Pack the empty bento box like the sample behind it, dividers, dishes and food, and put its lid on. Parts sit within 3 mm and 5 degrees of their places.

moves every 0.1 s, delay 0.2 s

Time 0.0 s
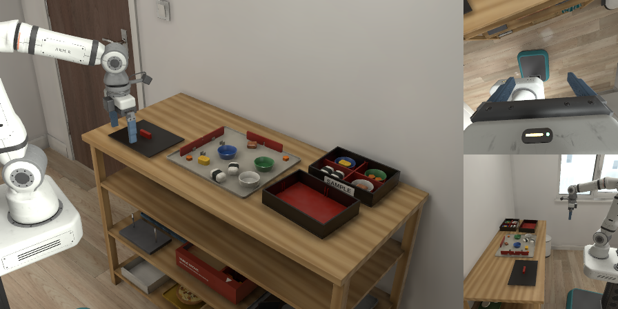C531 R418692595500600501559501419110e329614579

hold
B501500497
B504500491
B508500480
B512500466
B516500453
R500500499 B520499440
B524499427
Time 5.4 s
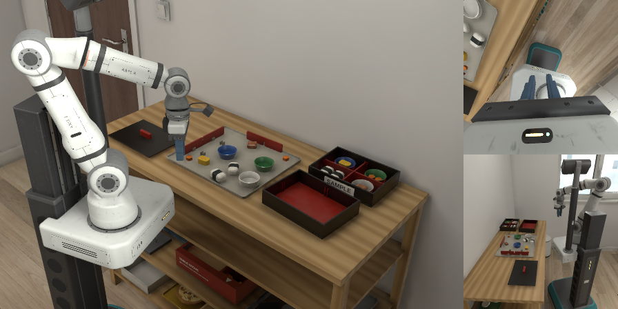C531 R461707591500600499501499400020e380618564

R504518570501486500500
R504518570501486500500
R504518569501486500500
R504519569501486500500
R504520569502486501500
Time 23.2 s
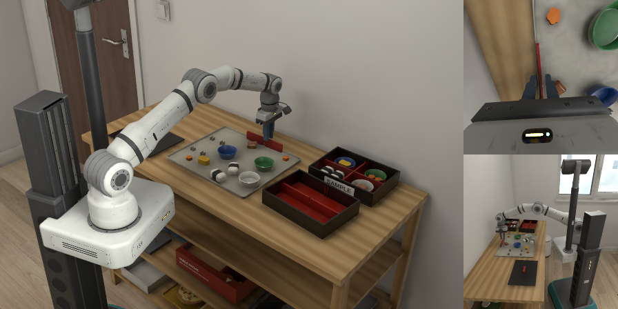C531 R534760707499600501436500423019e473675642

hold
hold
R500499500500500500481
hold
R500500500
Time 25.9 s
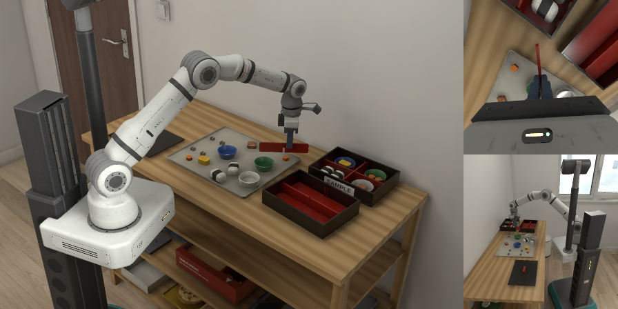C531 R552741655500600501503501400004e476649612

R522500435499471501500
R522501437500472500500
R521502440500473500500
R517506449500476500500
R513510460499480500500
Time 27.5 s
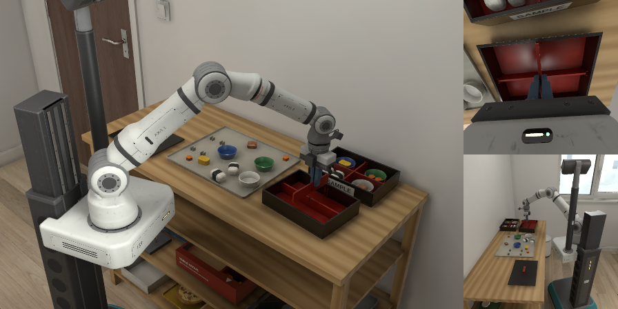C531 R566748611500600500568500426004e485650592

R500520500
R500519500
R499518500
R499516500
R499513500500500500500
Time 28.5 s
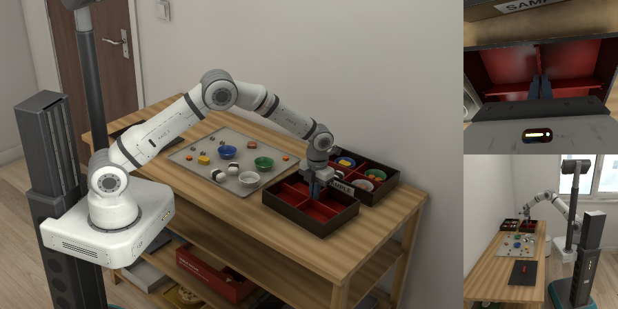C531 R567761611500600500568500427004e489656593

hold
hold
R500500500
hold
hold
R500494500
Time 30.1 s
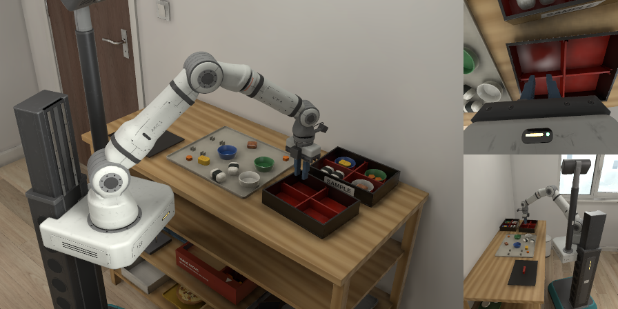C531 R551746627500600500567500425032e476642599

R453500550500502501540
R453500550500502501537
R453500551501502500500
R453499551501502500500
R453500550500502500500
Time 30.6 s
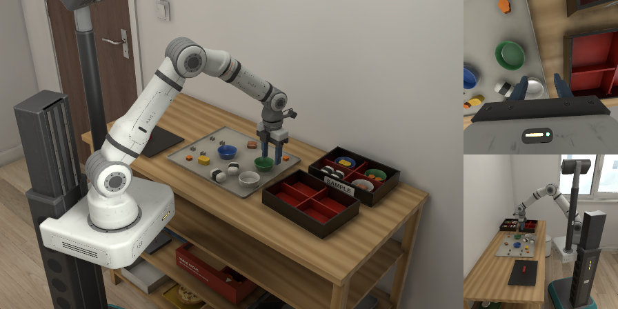C531 R528747653500600500564499423057e463637611

R453500550500502501500
R453501550500502500500
R455503549501502500500
R457508546501502500500
R466515537501502501500
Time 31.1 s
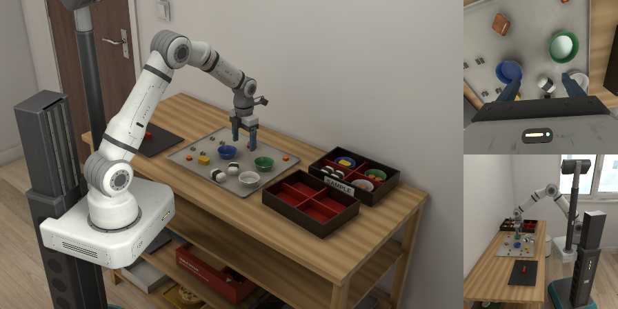C531 R504747678501600499561499421087e453636622

R475520527
R487520514
R494515506500501500500
R499508501
R500503500
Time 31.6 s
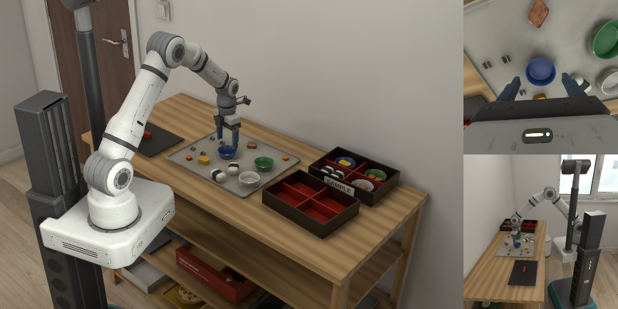C531 R493755690500600500559500419087e450640631

hold
hold
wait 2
R500503499
R500507499
R500512499501500500500
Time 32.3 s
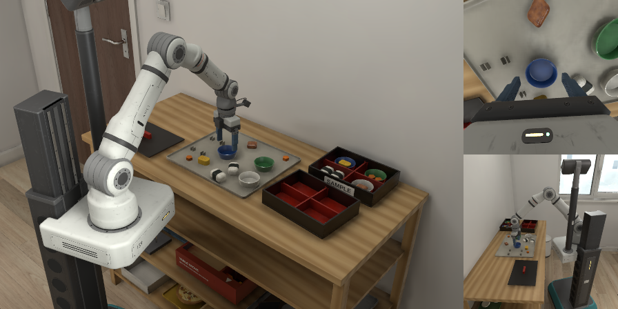C531 R493756690500600500559500419087e450641631

R500514499
R500514499
R500512500
R500508501
R500505500
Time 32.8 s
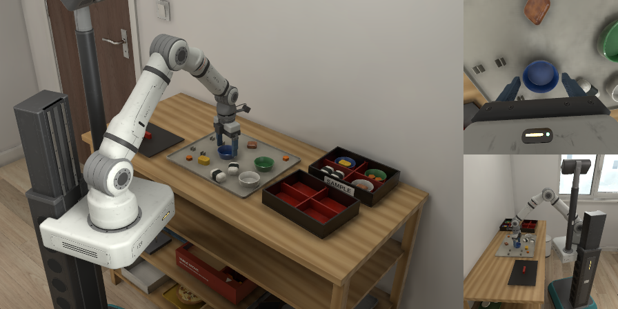C531 R493763689500600501559500419087e452643633

hold
hold
hold
R500499500500500501486
hold
R500500500
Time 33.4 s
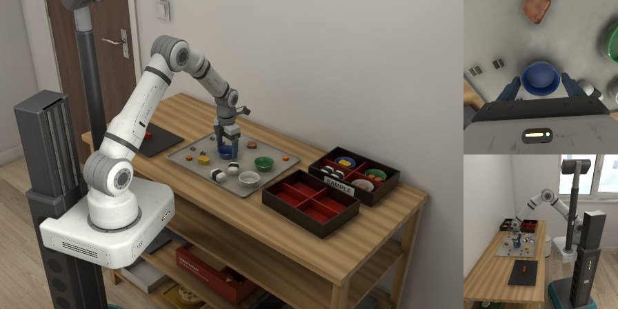C531 R493764689500600501559501419087e453644634

hold
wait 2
R500500500500499500497
hold
hold
R500494500
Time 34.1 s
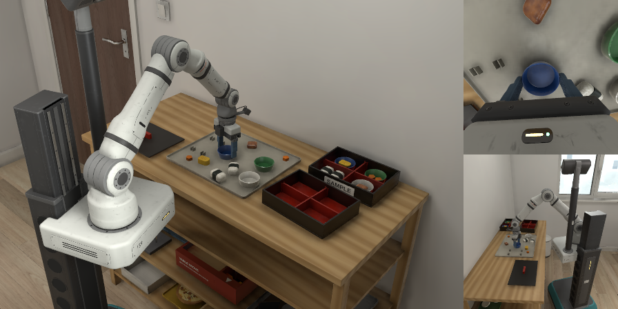C531 R493764689499600501559501420075e453644634

R500487500
R500474500
R500465499
R503461498
R507464493
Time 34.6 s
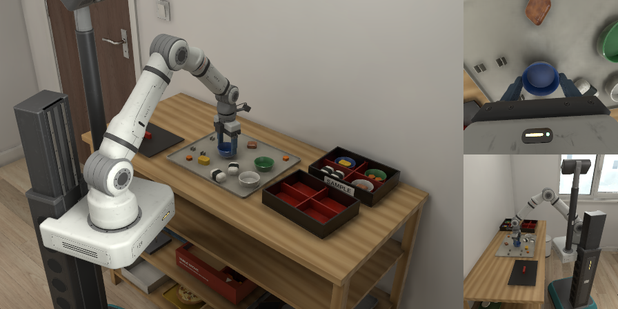C531 R493757690499600501559501420075e450640630

R519472482
R532479471
R543489460500498500500
R549495455
R552499452499497500500
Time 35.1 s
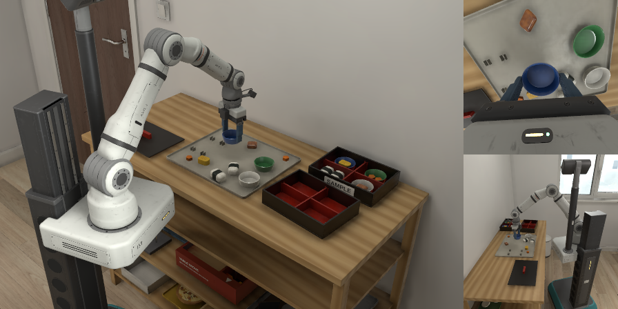C531 R502743681499600501560501420075e452635621

R552500452
R552500452499498499500
R552500452500498499500
R552500451500497499500
R551501452499497500500
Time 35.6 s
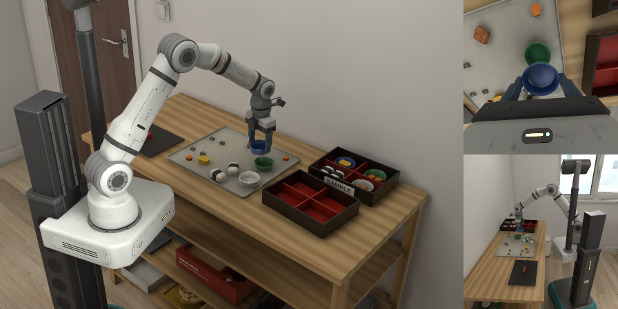C531 R528742657500600500563501422075e464637611

R550500453499497500500
R548502455
R542506461500498499500
R533510470
R520512482
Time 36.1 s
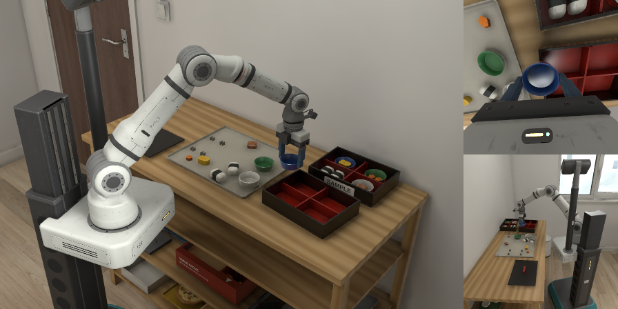C531 R553743634499600500566501425075e478645601

R510511491499499500500
R503507497
hold
hold
hold
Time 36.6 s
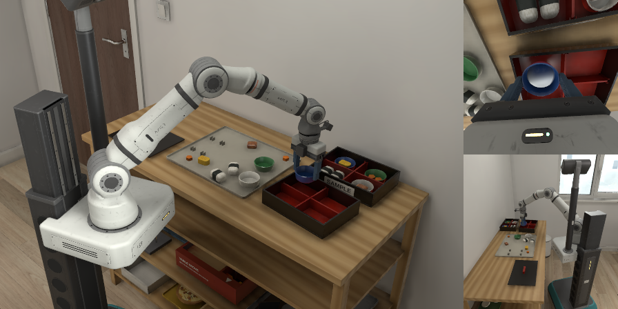C531 R561748627500600500568500427075e482649600

hold
R499504500
R499509500
R499516500501500500500
R499521500
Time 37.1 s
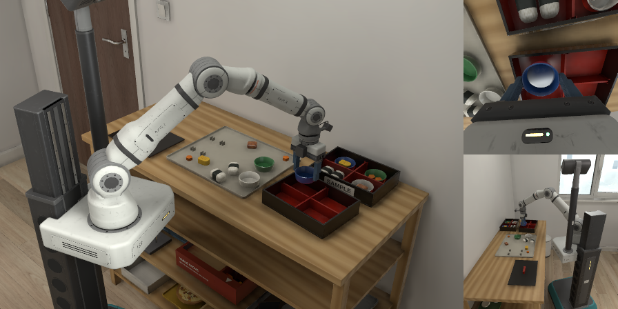C531 R560749627500600500568500427075e483650600

R499524499
R499524500
R500519500
R500515500
R500509500
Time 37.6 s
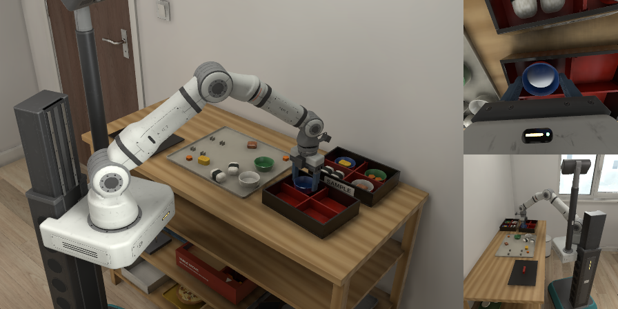C531 R560760627500600500568501427075e486654601

R500506500
hold
hold
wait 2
R500501500500500500507
hold
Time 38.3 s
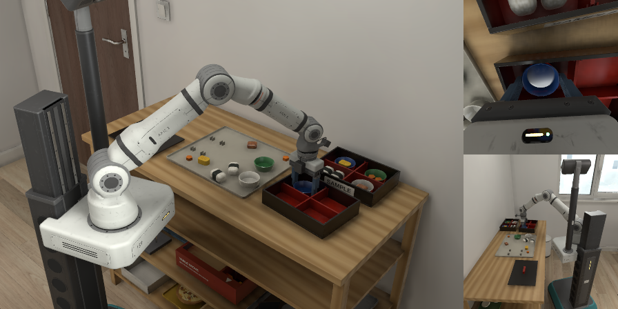C531 R560763627500600501568501427075e487655601

hold
hold
hold
R499499500
hold
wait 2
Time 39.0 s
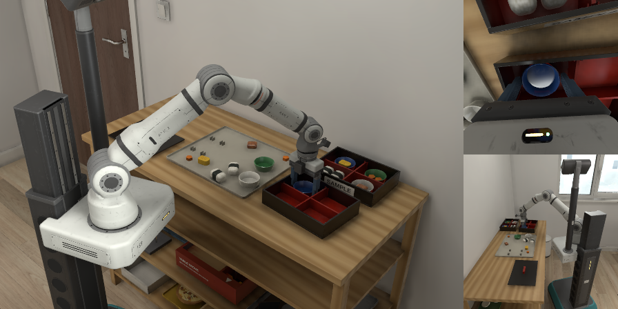C531 R560763627500600501568501427082e487655601

R500494500
R500487500
R500476500
R499469501
R494468509
R486473519500501499505
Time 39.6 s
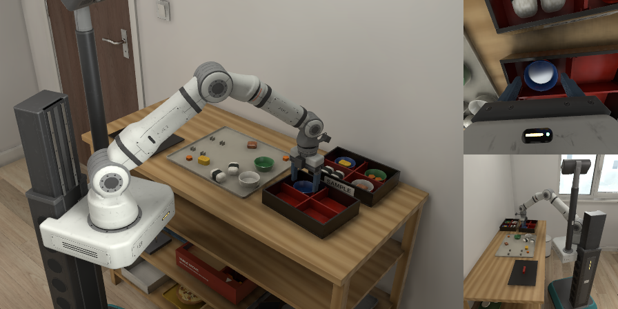C531 R560755627500600501568501427082e484651600

R474482534499502500500
R465488545499503500500
R459495552500503500500
R458499553500504500500
R458503553500504500500
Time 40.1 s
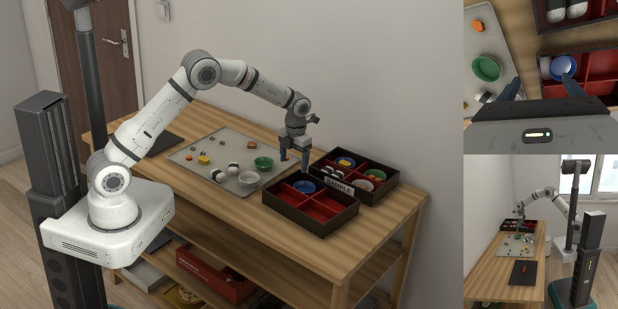C531 R547747644500600500565500424087e474644608

R460507552500504500500
R467515542501503500500
R476520530501503501500
R487521516
R494516507500502501500
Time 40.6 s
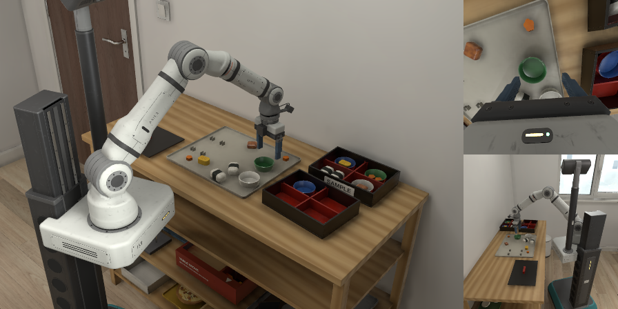C531 R529752667501600500560500420087e467644619

R498508502
hold
hold
hold
R500503499
R500507499501500499500
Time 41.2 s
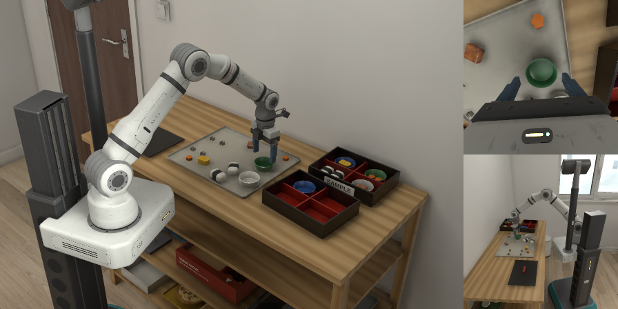C531 R528756669500600500559500419087e468646621

R500512499
R500514499
R500514499
R500512500
R500508500
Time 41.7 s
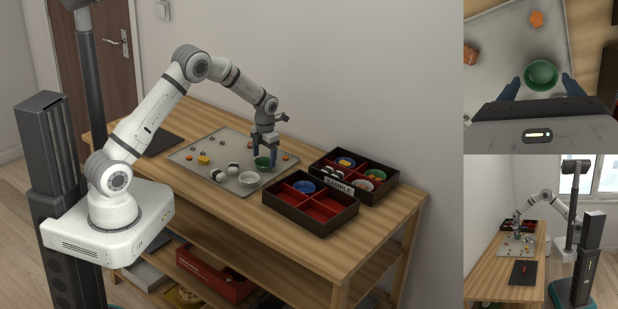C531 R528762668500600501559500419087e469648622

R499505500
R500502500
hold
R500500500500500500486
hold
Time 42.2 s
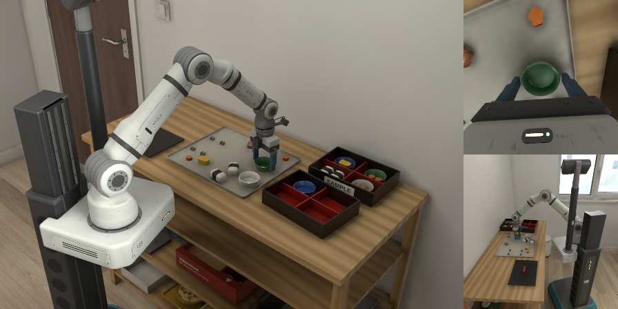C531 R528764668501600501559500419087e470649623

hold
hold
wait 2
R500494500500500500497
R500488500
R500476500
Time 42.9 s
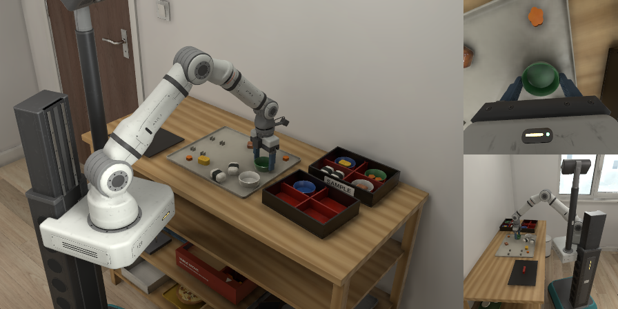C531 R528764668500600501559500419075e470649622

R500468500
R502463499
R505465495
R514471484500499500500
R523478472
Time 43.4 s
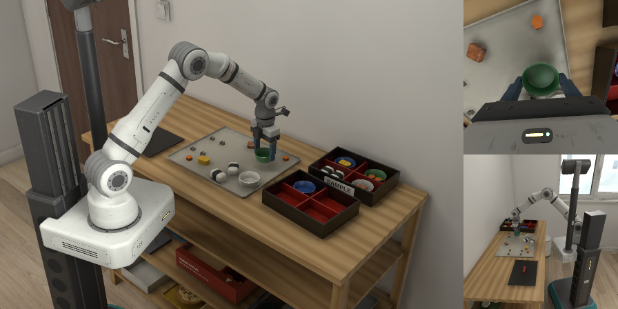C531 R528750668501600501559500419075e466643619

R533487460500498501500
R539493454
R542498449500498500500
R543499448499497500500
R542500448499497500500
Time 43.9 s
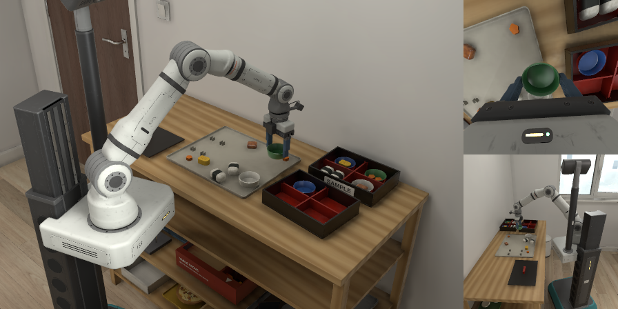C531 R542742651500600501561501421075e472642608

R543501449
R543500449500498499500
R542500449500497499500
R541501450499497500500
R539503453499498500500
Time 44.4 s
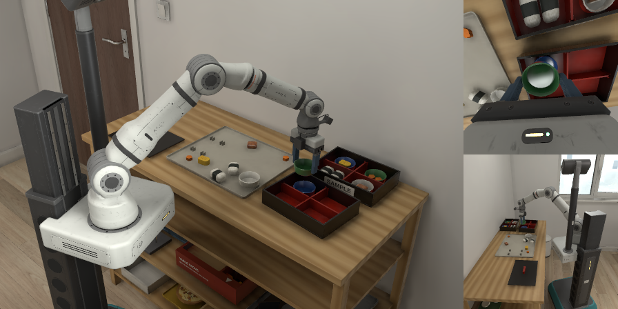C531 R564742625500600501565501424075e484650597

R533507461499498500500
R525510470500498499500
R515512482
R508510491
R502507497
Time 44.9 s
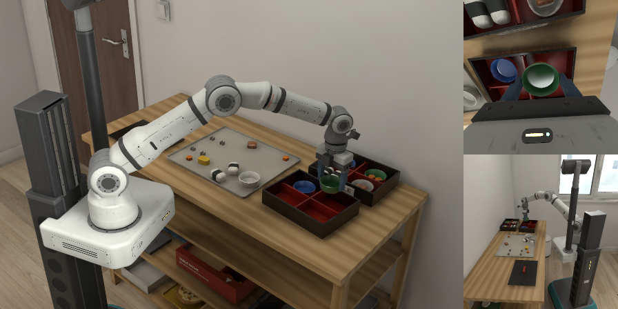C531 R581746605500600500568500426075e494661589

hold
hold
hold
R500499500
R500501500
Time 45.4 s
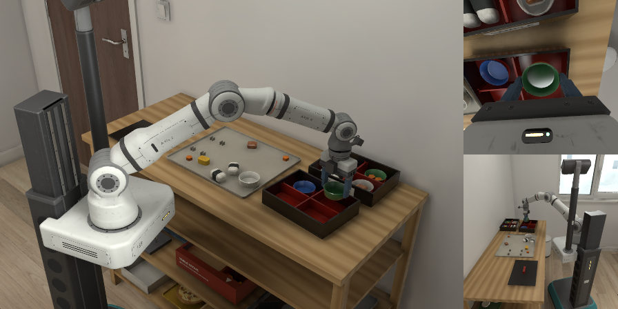C531 R582748604500600500568500426075e494662589

R501505500500499500500
R501512501
R501518501
R500523501
R500523500
R499521500
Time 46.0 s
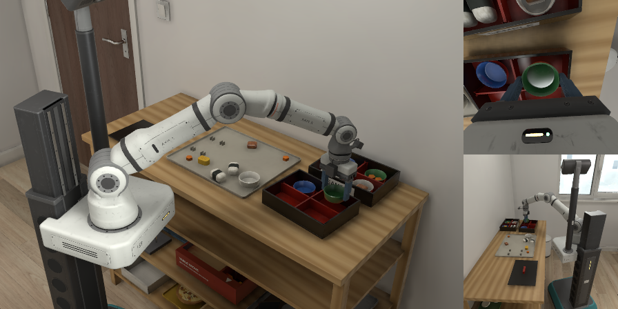C531 R582754604500600500568500427075e496665589

R499517500
R499512500
R500507500
R500503500
hold
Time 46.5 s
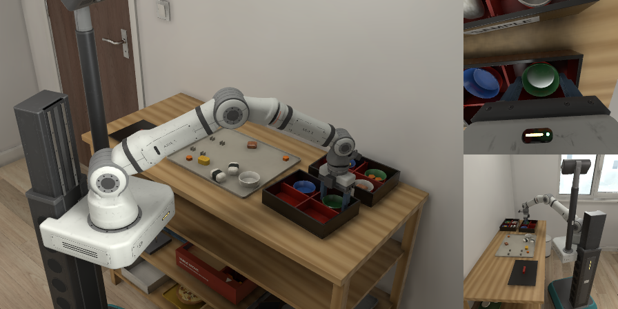C531 R582762604500600500568500427075e498669590

hold
R500500500500500500507
hold
hold
hold
hold
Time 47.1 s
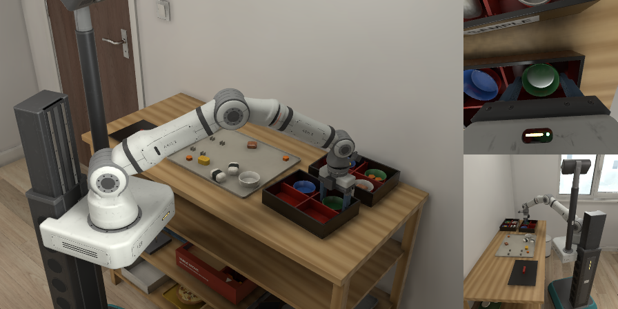C531 R582763604500600500568500427082e498669590

hold
R500494500
R500487500
R500476500
R498469501
R491468505
R480474511500501500505
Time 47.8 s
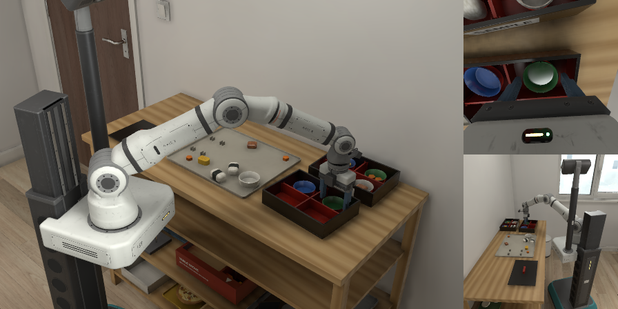C531 R582757604500600500568500427082e496665589

R465481520
R453488527500502500500
R444494532500502500500
R441497534500503501500
R440499534500503501500
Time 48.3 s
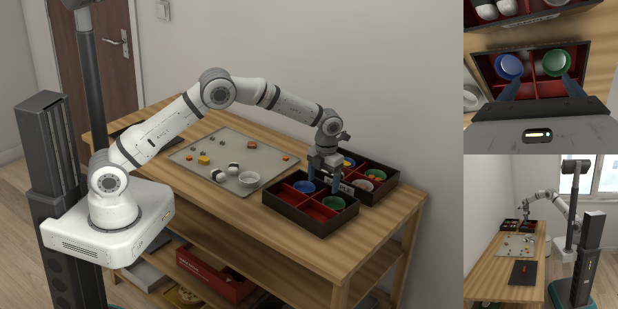C531 R567747613501600500567500425087e483648594

R440499534
R440499534500502500500
R440500534500503500500
R441503534500503501500
R445508532500503501500
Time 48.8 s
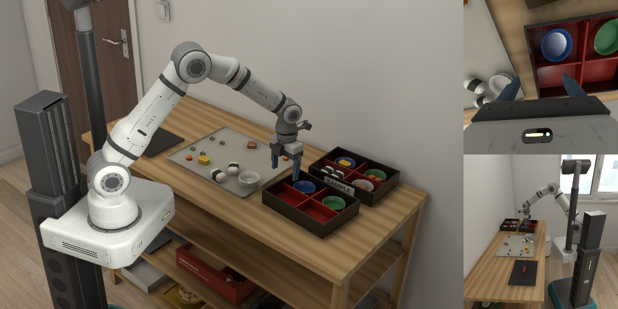C531 R537746630501600500563499422087e465634600

R456515525
R468521518501502501500
R483521510501502501500
R493517504
hold
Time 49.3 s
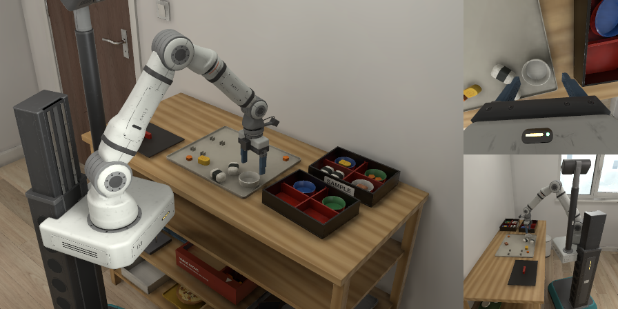C531 R514753642500600500560500420087e458631606

R500503500
hold
R500500500
hold
R500501499
R500504499
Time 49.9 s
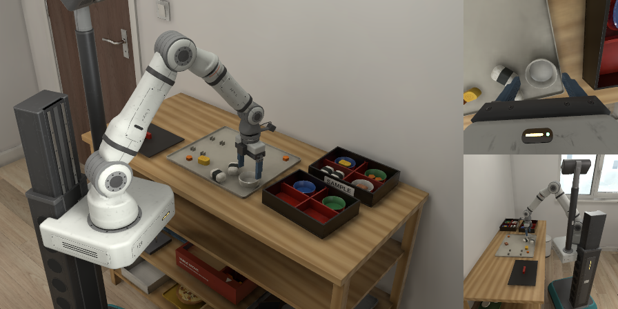C531 R513756643500600500559500419087e459632607

R500509499
R500513500
R500515500
R500513500
R500510500
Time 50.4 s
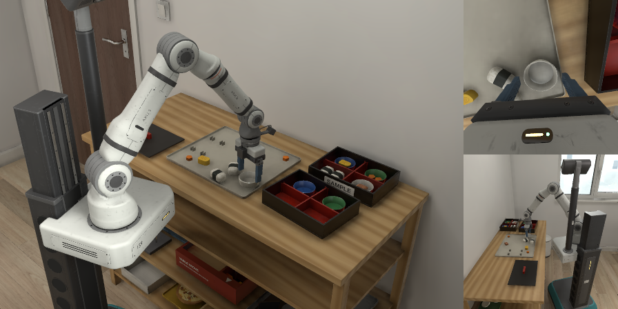C531 R514761643500600500559500419087e461634609

R500506500
R500503500
hold
R500500500500500500486
hold
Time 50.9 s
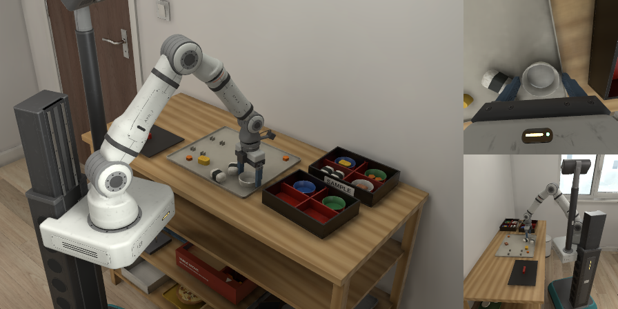C531 R514764643500600500559500419087e463636610

hold
hold
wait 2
R500494500500500500497
R500487500
R500475500
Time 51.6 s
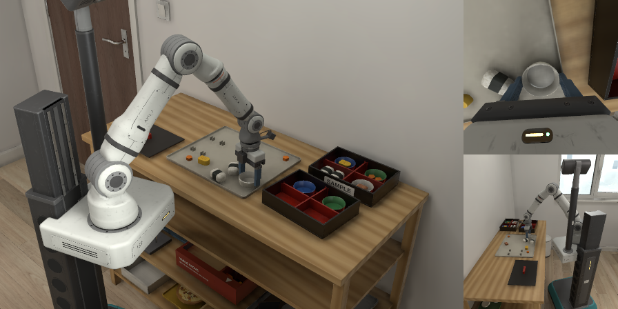C531 R514764643500600500559500419075e463636609

R500466499
R502461497
R505464493
R516471483500499500500
R528479472
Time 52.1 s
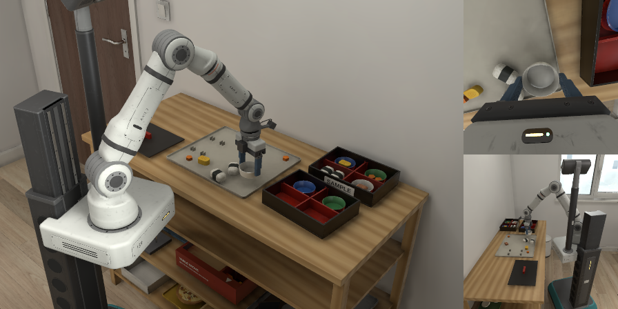C531 R514750642500600500559500419075e456629604

R539488460500498500500
R545495453499498500500
R547499450499497500500
R548500450500497500500
R548500450500497500500
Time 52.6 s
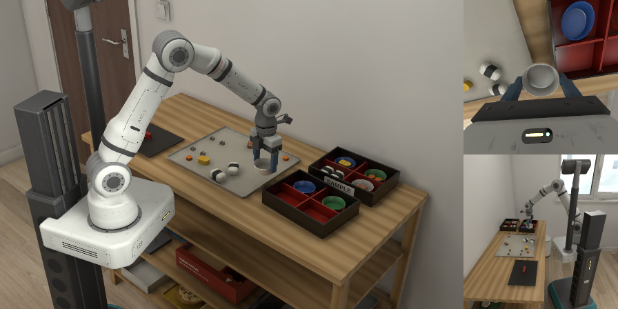C531 R531742625500600500561500421075e462631595

R548501450499497500500
R546502451499497499500
R544503453500497499500
R537506460
R530510469500498500500
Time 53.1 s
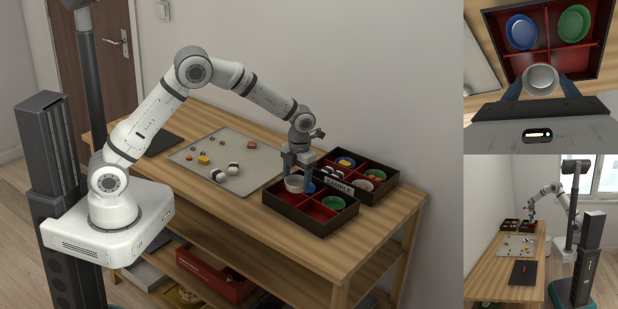C531 R554743600500600500566500425075e477640585

R518512482
R509511491
R502507497
R501503500499500499500
R500500500
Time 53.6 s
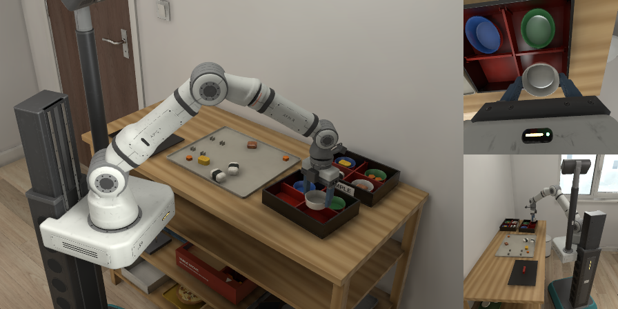C531 R565747588500600501568501426075e484647581

hold
hold
R500499500
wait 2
R500499500
hold
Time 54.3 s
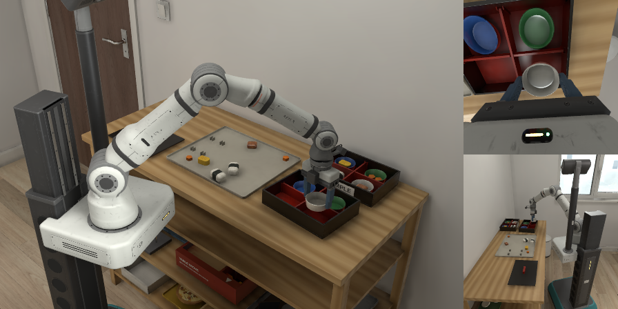C531 R565748588500600500568500426075e484646581

hold
R500503500
R500508500501499500500
R500516500
R500521500
R500524500
R500523500
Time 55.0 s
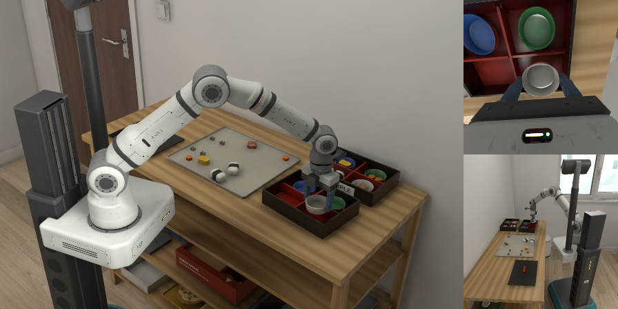C531 R566753588500600501568500427075e486649581

R499519500
R499515500
R500509501
R500505500
R500502500
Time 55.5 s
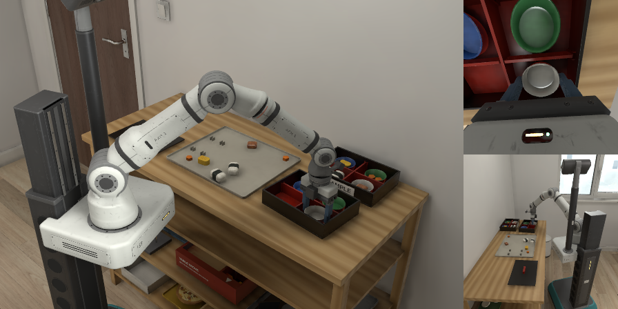C531 R566762588500600501568500427075e489653581

hold
hold
R500500500500500500507
hold
hold
hold
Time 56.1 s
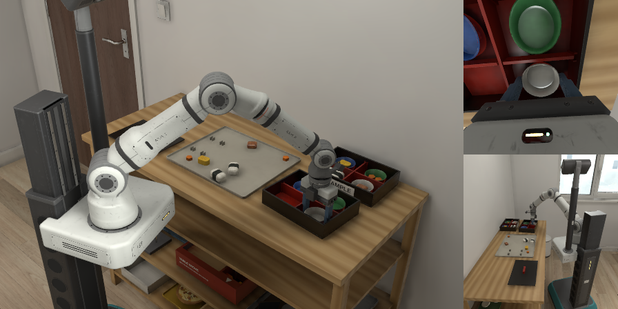C531 R566763588500600501568500427080e489653581

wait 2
R499494500
R499487500
R500475500
R499468502
R492468509500498500500
